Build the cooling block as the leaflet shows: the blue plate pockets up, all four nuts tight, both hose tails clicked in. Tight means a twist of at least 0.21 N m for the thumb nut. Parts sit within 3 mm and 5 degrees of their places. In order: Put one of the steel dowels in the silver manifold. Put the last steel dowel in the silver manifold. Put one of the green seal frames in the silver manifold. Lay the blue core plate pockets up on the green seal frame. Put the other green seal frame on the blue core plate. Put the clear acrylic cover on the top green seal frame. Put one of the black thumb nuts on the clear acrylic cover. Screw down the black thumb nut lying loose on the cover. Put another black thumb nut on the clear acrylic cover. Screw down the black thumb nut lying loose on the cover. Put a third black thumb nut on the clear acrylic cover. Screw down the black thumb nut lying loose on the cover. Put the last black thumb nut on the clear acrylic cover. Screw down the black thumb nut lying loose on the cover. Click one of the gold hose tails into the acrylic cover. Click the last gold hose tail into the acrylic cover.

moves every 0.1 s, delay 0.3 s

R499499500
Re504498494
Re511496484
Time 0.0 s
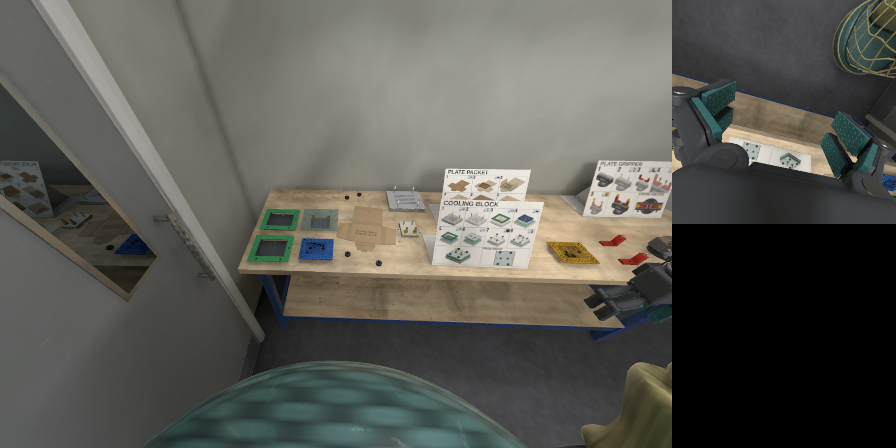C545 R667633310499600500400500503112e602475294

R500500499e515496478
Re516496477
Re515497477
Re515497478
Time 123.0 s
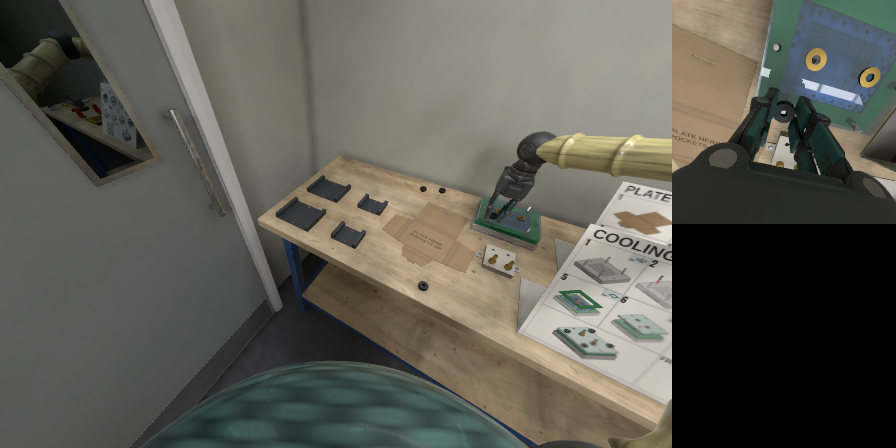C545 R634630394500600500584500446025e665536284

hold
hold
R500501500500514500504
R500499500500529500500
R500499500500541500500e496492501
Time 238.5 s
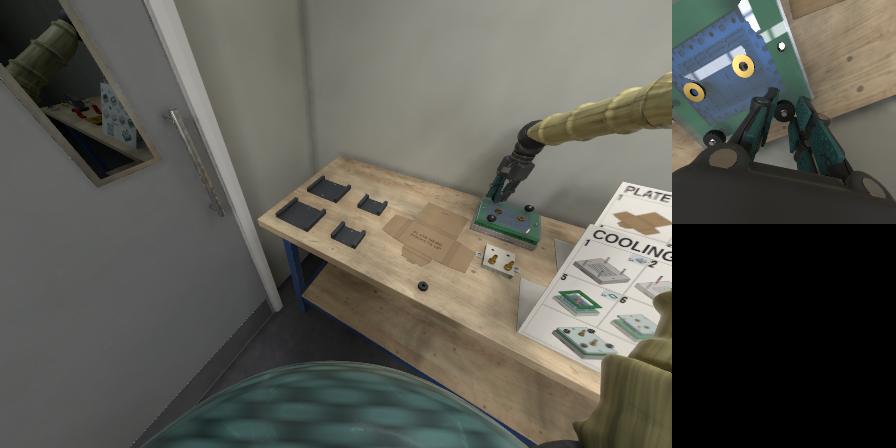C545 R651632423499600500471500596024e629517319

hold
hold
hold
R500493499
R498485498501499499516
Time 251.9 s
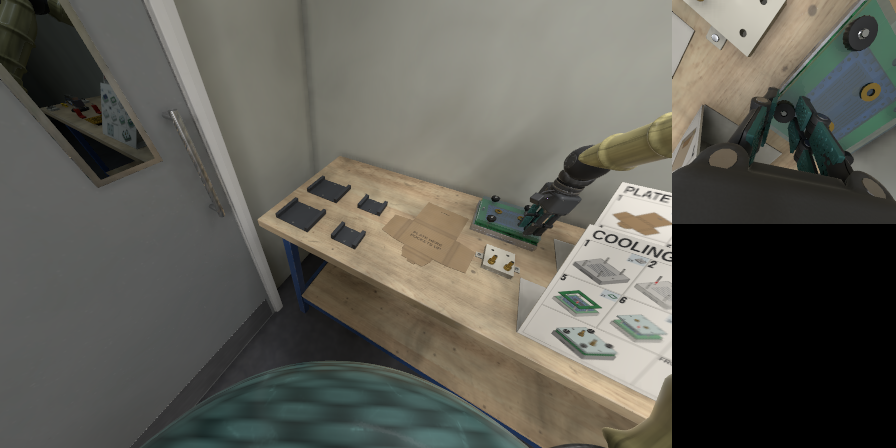C545 R657632380499600500522500598025e633494292

R500498500499541499510e471495520
R500498500499517499500
R500498499500488500500
R500500499500463500500
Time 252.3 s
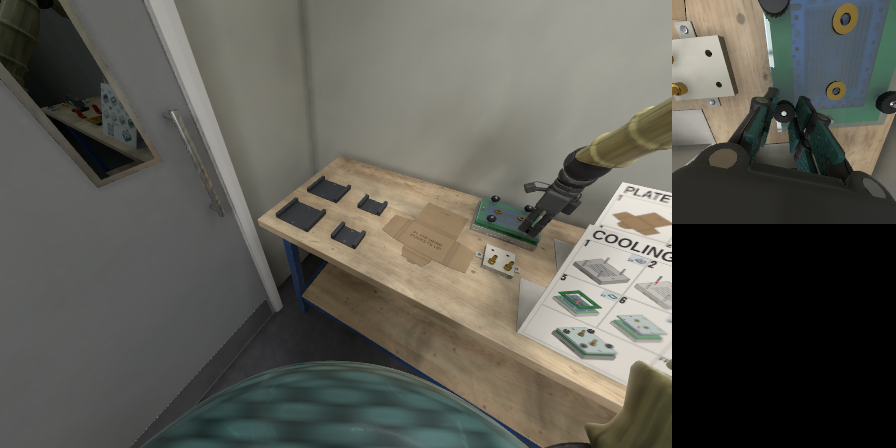C545 R657632379500600500584500554025e618489302

R500500499500448499500e532507478
R499500500500443499500
R499500500500441500500e538514474
R499500500499441500500e538517474
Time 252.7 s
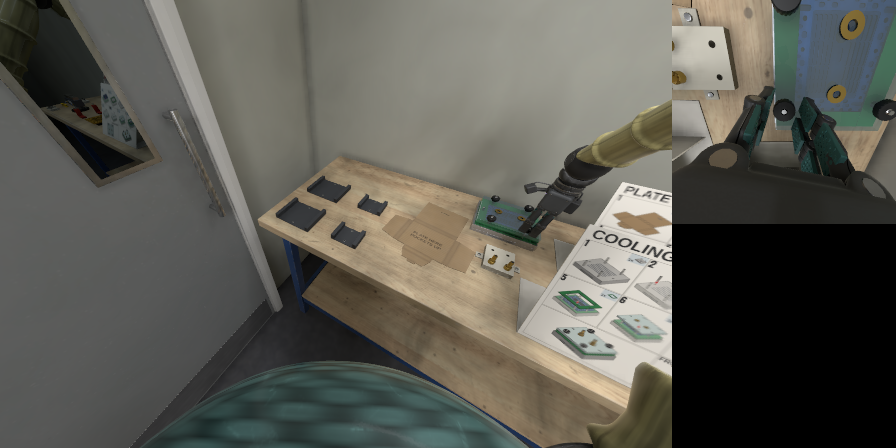C544 R657631379500600500567500574035e619489301

R500500500500441499500
R499499500500441499500e535521475
R498499500500441500500
R499500500500441500500
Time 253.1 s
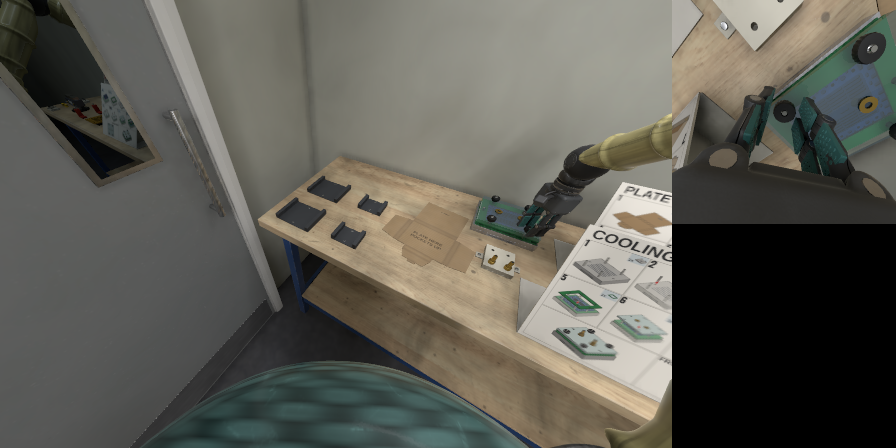C544 R657631379500600500485500599035e635495291

R500500500500440500500e529526481
R499500500500441500500e528527482
R499500499500443499500e525526484
R499500499500445499500
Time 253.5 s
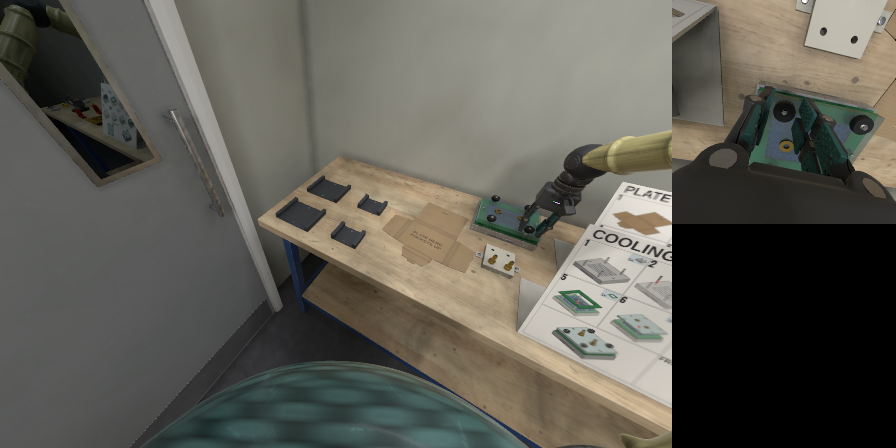C544 R657631380500600500413500550035e649504281

R499500500500445500500e518524488
R499500500500446500500e517524489
R499500500500446499500
R499499500500446499500e513520492
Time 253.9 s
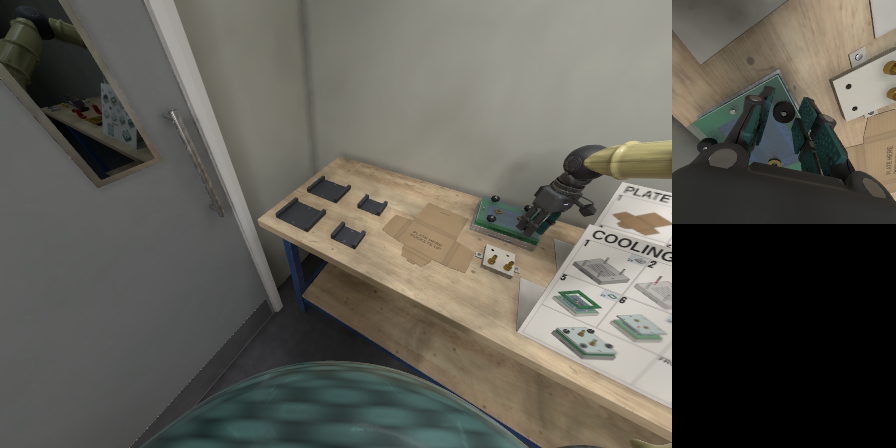C545 R657631379500600500405500468035e660515274

R499499500500446500500
R499500499500446500500e511520493
R499500500500447499500
R499500500500447499500e508516495
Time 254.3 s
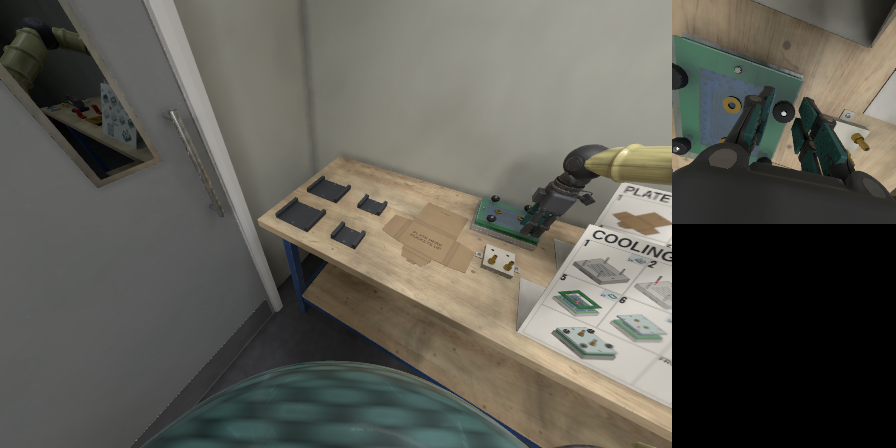C545 R657631379500600500458500409035e666525270

R499499500500448500500
R499499499500448500500e508518495
R499499500500451500500e511526493
R499500500500457500500
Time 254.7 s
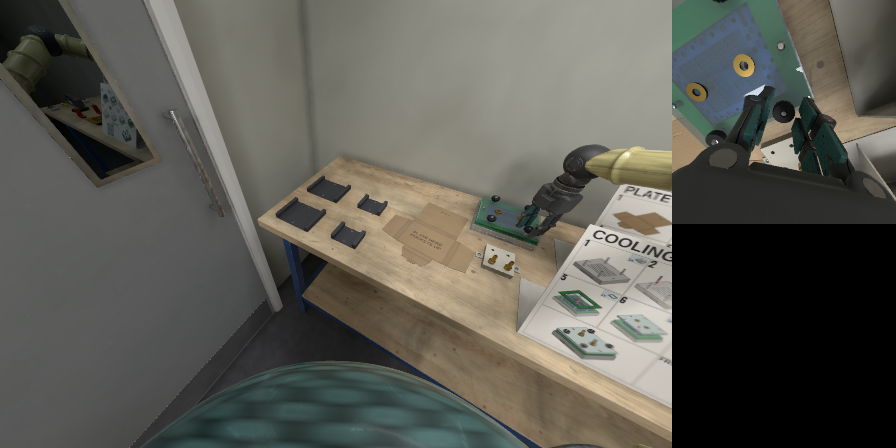C545 R657631379500600500536500407035e670532267

R500500500500473500483e504510497
R499499500500503500500
R498499499500529500500e495487503
R499498499500544499500e491477506
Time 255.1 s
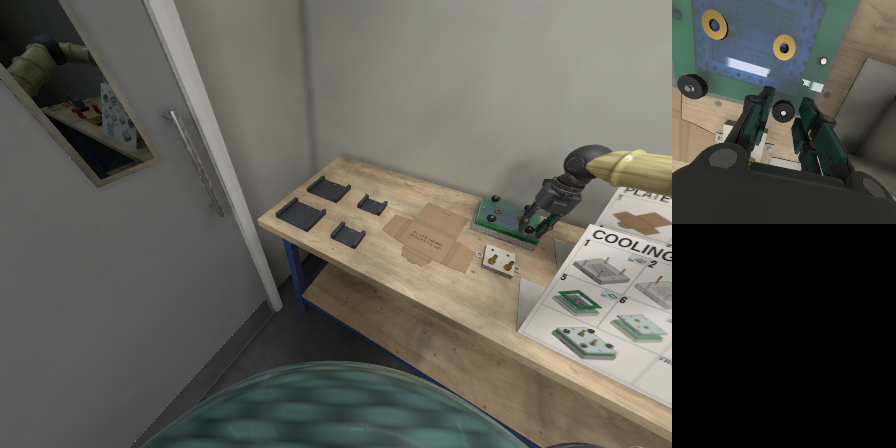C545 R657631379500600500586500450035e674541265

R499498499500550500500
R499498499500552500500
R499498499500553500504e492484505
R500498499500554500500
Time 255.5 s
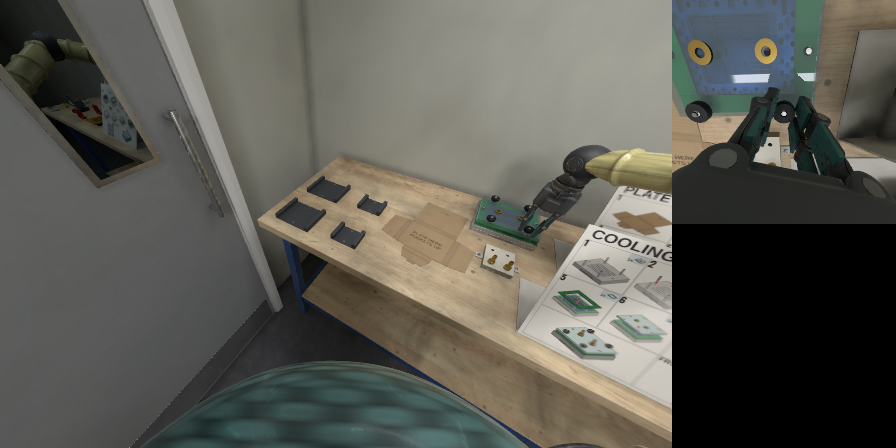C545 R656632379500600500557500418025e672537266

R499498499500555500500e491483506
R499498499500554500500
R499498499500555501500e488481508
R500498499500555501500e487480508
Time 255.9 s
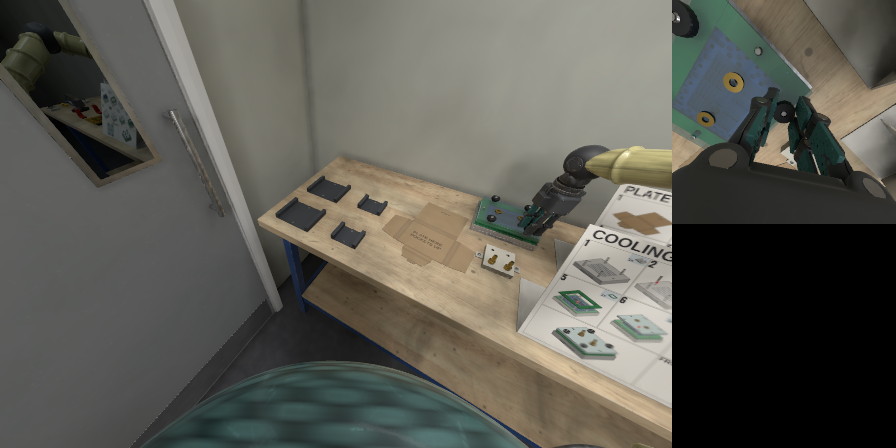C545 R657632379500600500482500402024e669529268

R500498499499555500500e486479510
R500498499499554500500
R499498499500555500500e481476513
R499498499500557500500
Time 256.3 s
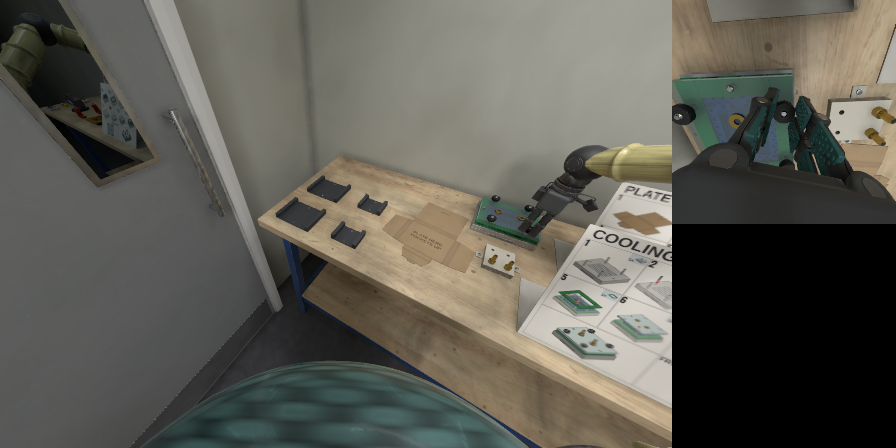C545 R657632379500600501416500446024e664521271

R500498499499559501500e476475516
R500498499499559501500e475476517
R500498499500560500500e472475519
R500498499500559500500
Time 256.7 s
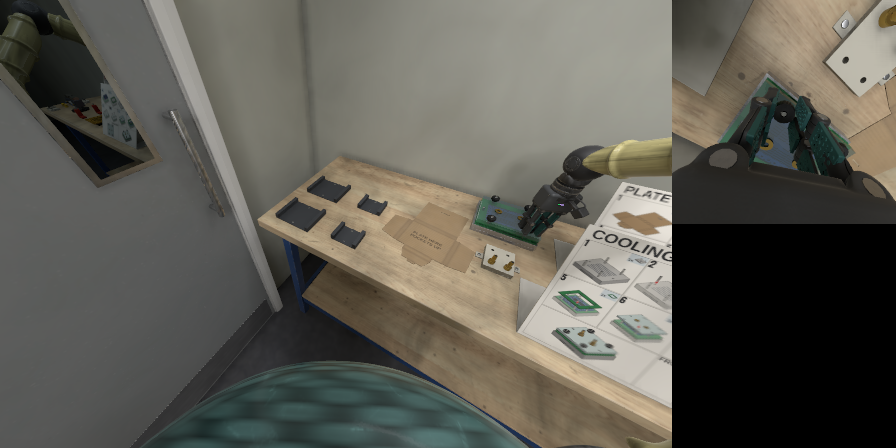C545 R657632380500600501404500526024e656511276

R500498499500559500500e467476522
R500498499500560500500
R500498499499560500500e463480525
R500498500499560500500
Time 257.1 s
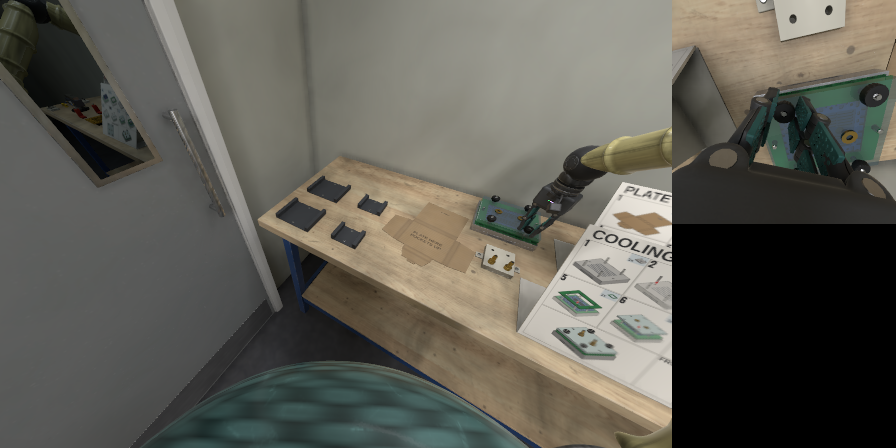C545 R657632379499600500459499591024e645501284

R500498500499560500500e460485527
R500497499499558499500
R500497499499550499500e465491523
R500497500499539499500
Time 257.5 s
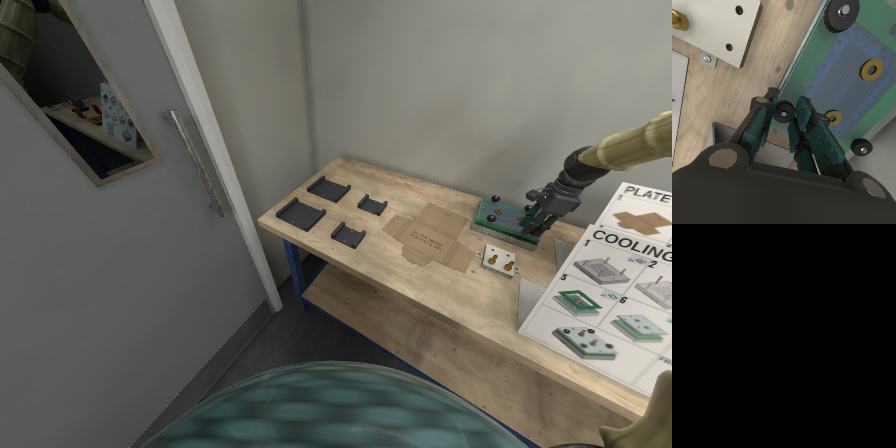C545 R657632379499600501546500589024e630493294

R500497499500522500500
hold
hold
R500497500499485499510
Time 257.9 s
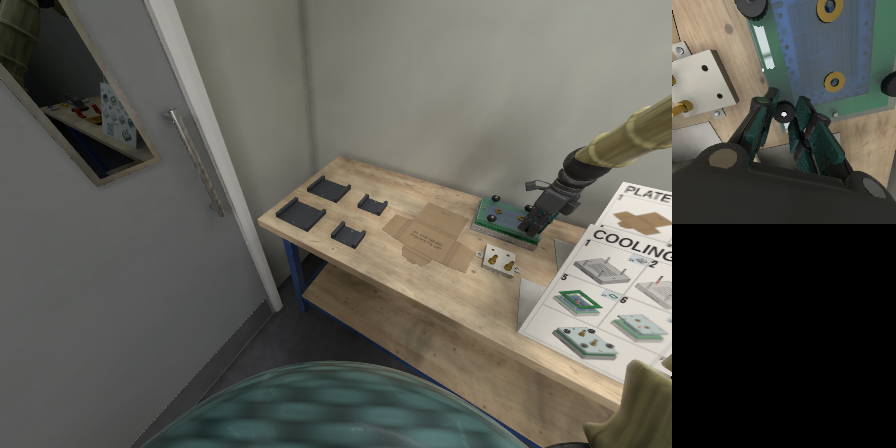C545 R657632379500600500591500541024e616489304

R500497500499468499500e519503487
R500498499500454500500
R500500499500445500500
R500501500500442500500e538513474
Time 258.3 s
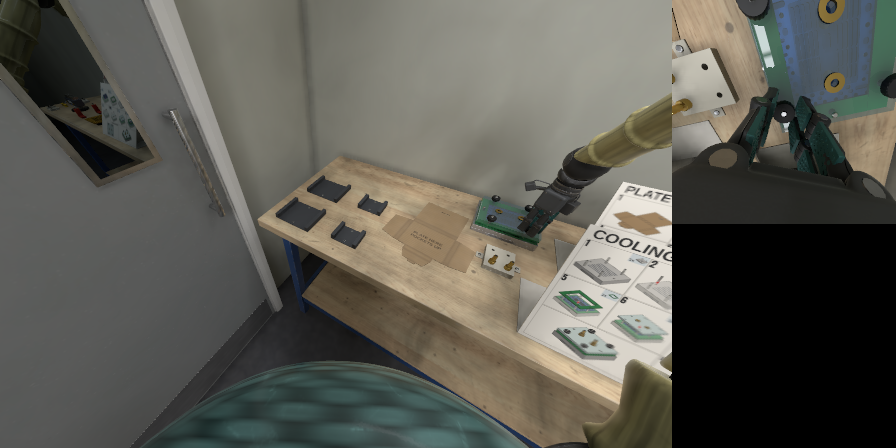C545 R657631379501600500586500552031e615489304

R499499501500440500500
R499499499500441500500e538519474
R499500499500441499500
R499500500500441499500e534523477
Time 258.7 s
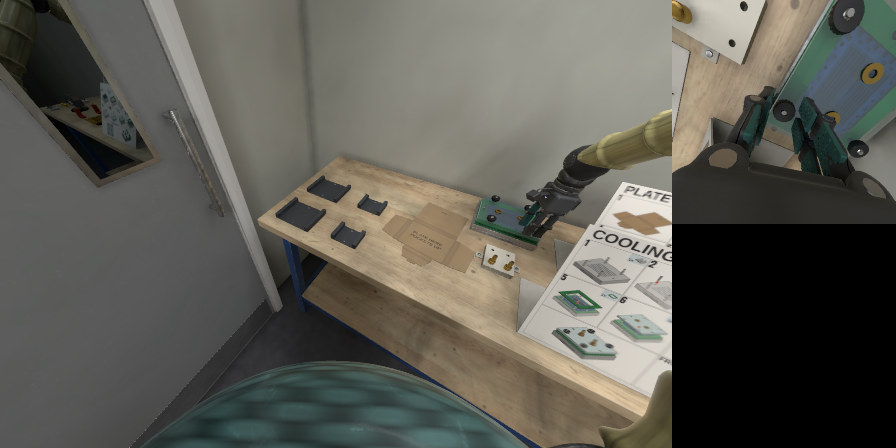C545 R657632379500600500521500598035e630493294

R499500500500440500500
R500500500500440500500e531526480
R499500500500441500500e527526482
R498500500500443499500e525526484
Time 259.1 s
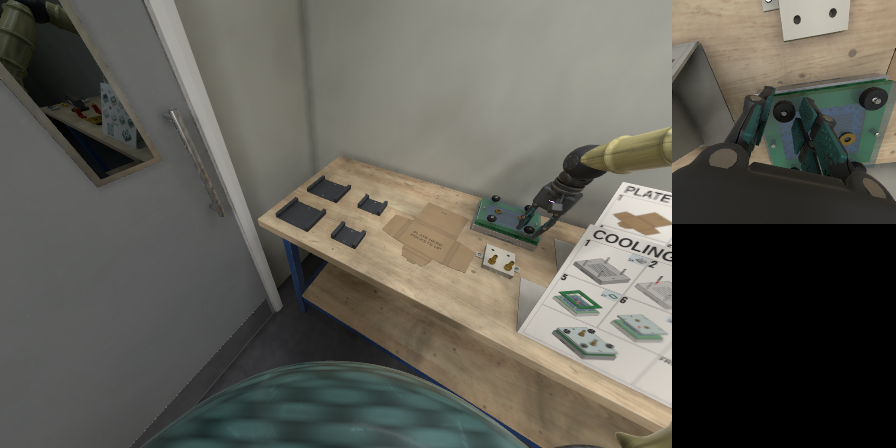C545 R657631379500600500437500577035e645501283

R499500500500443499500
R500499500500445500500e519524488
R499500500500446500500
R499500500500446500500e515522490
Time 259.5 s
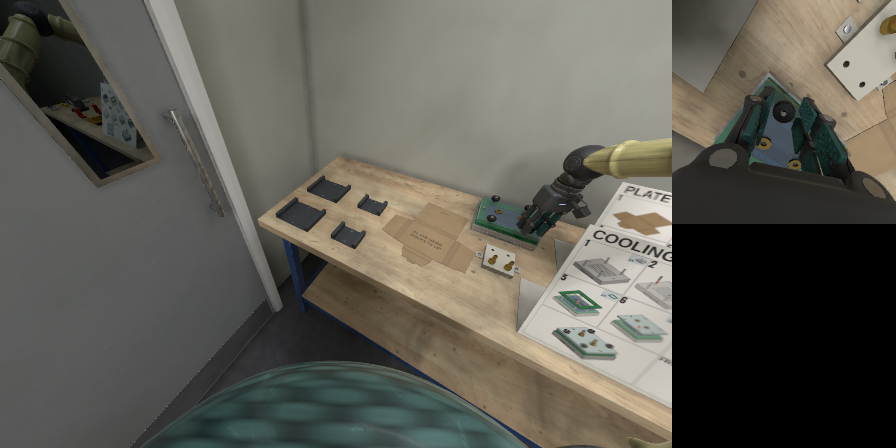C545 R657632379500600500400500500035e657513275

R498499500500445499500
R499499499500446499500e512520492
R499499500500446500500
R500500500500446500500e510519494
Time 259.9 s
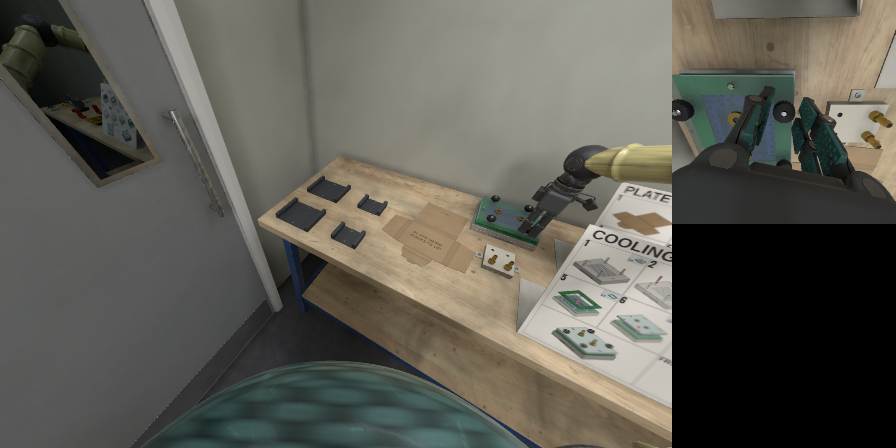C545 R657632379500600500432500427035e665522271

R499500500500447499500
R499500499500449499500e507514495
R499499500500449500500
R499500500500449500500e513531492
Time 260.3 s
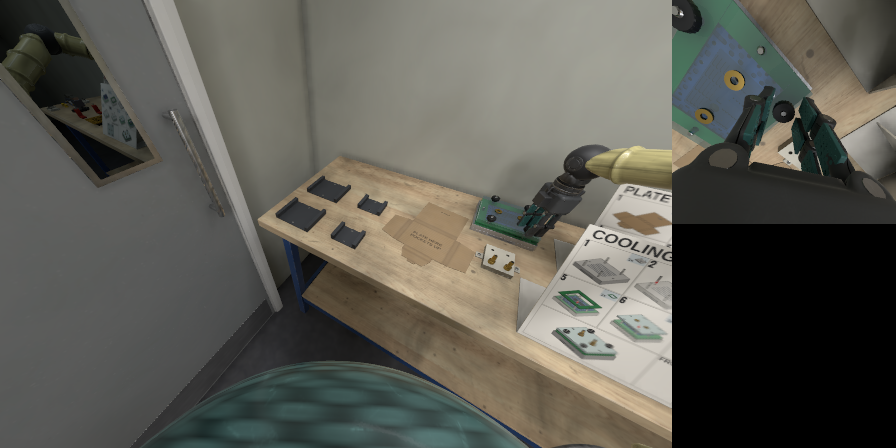C545 R657632379500600500506500400035e669530268

R499499500500453500500e514535491
R501501499500461500483
R499499500500485500500
R497499500500514500500
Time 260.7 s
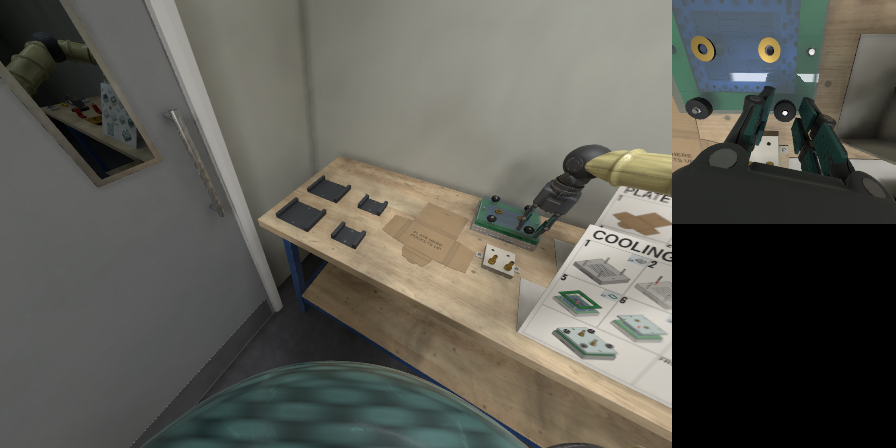C545 R657631379500600500573500432035e673539265

R498499500500536499500e494484504
R499499500500548499500
R499499499500552500500
R500499499500552500504
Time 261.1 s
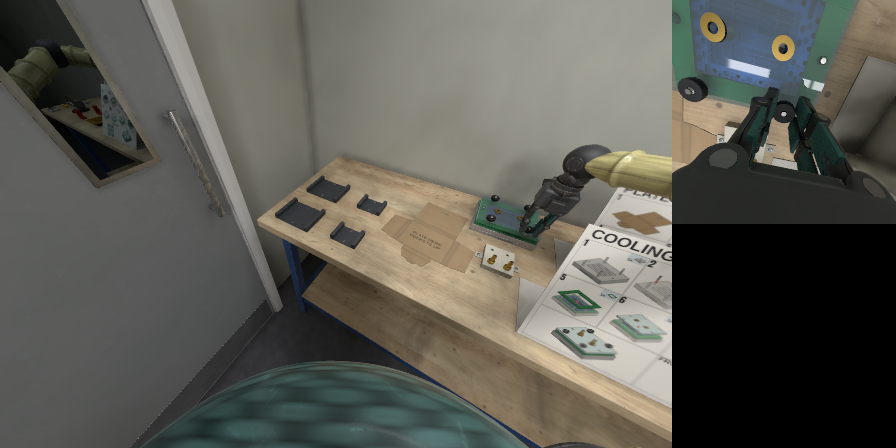C545 R656632380500600500578500438025e674543264

R500499499500553500500
R499499499500553501500e494487504
R499499499500553501500
R499499499500553500500e493486505
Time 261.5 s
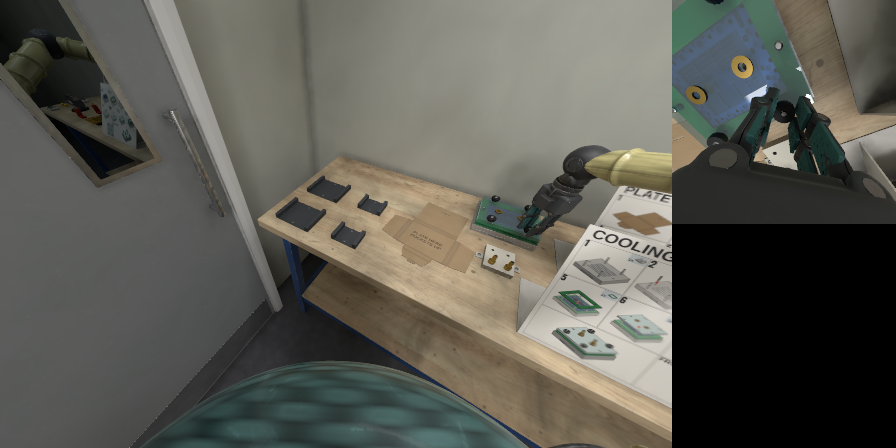C545 R657632380500600500514500401025e672535266

R499499499500553500500
R499499500500554500500e489482507
R499499500499554500500
R499499500500554501500e487480509
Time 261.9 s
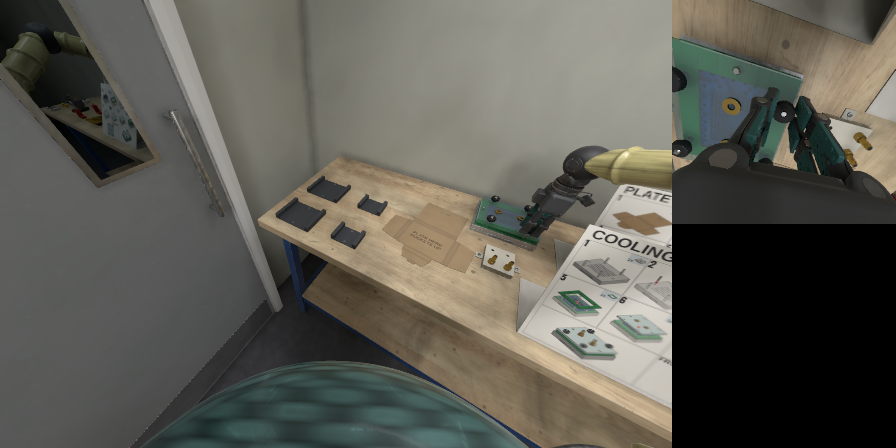C545 R657632379500600500439500421025e669529268

R499499500500554500500e487480509
R500499499500555500500
R499499500500556501500e481476512
R499498500500557501500e479476514
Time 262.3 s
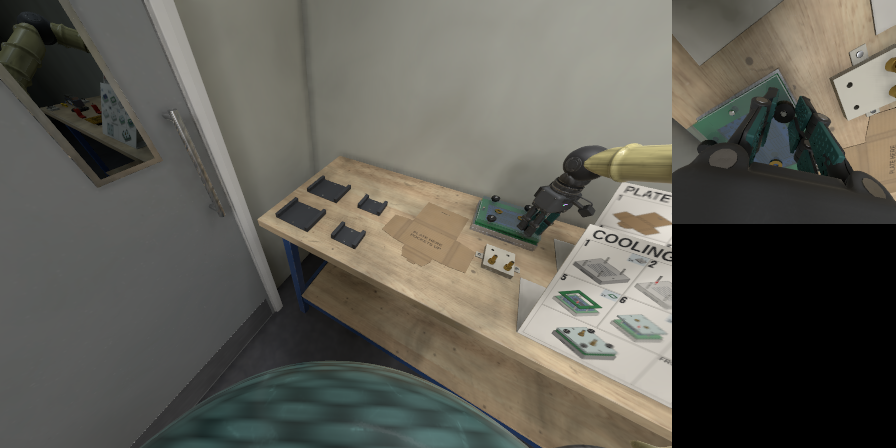C545 R657632380500600501401500489025e664521271

R499498500500558500500e477476516
R499498500500558500500
R499498500500559500500e471475520
R499498500500559500500
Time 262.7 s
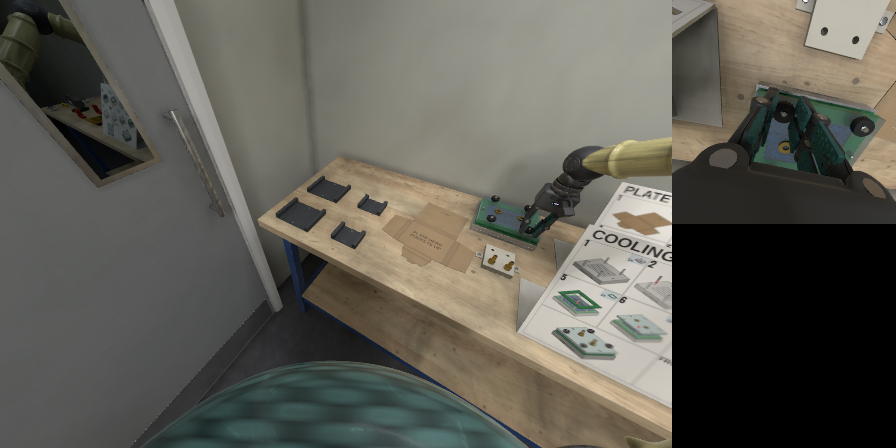C544 R657632380500600500426500568025e656511277

R500498500500559500500e466477523
R500498500500559500500
R500498500499559500500e464481525
R499498500499557500500
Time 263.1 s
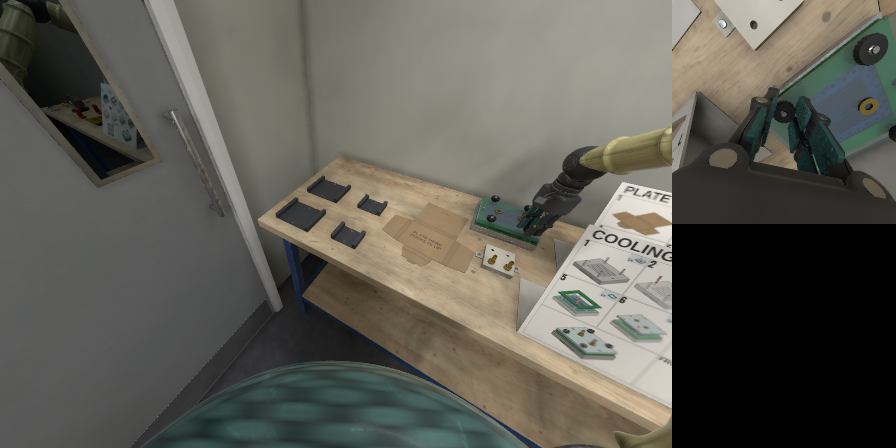C544 R657632380500600501506499600025e644500285

R499498500500548500500
R500498500500533500510e478493514
R500498500499504499500
R500498500499475499500e515505489
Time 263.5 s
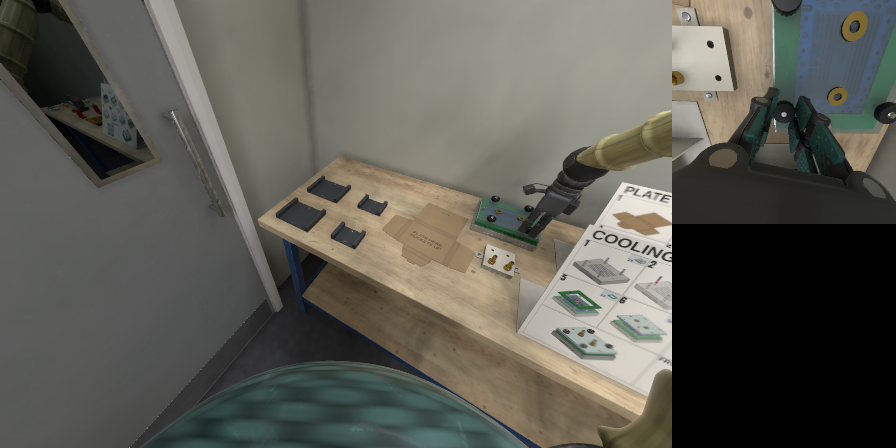C545 R657632379500600500579500561025e629493295

R500498500500455500500
R500498499500444500500e536514474
R499498500500440500500
R499500500500439500500e538521474
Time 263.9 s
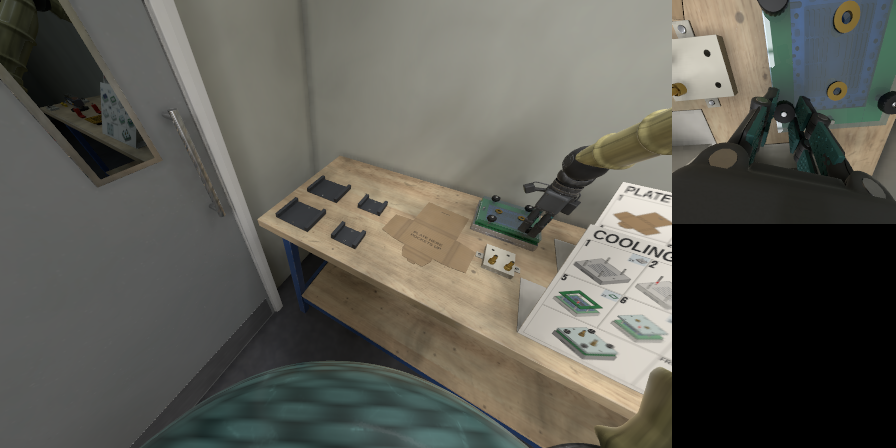C545 R657632379500600500575500566025e626492297

R500500500500440500500
R500500499500440500500e534525477
R499500500500441500500e531527478
R499500500500441500500
